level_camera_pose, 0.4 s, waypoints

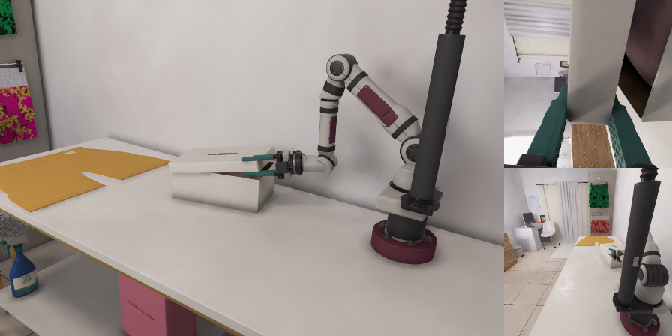R 1 426 1212, -96 16 21, 15 99 -6, 35. Camera 1342, 1 33 94, 100 -4 0
R500606553404516521515599494035

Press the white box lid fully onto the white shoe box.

R500607553404517521516598494026
